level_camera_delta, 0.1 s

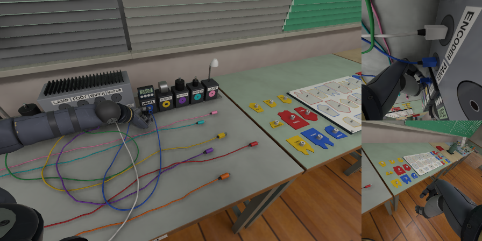R 488 206 144, -20 97 16, 64 0 77, 13, tips 15 27 125, 15 67 126, 7 43 74, -10 40 66, -22 39 60. L -140 448 554, 49 11 87, -4 -99 14, 0, tips 13 -37 123, 15 -60 127, 7 -45 63, -10 -43 56, -22 -42 51. Base. Head 20 43. Camera 1296, 0 67 74, 100 0 0

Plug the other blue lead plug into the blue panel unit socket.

R500500502500500500499t500501499i500499500m500500500r500500500l500500500 L499499502501499500499t500501500i500499500m500500500r500500500l500501500 B500500500
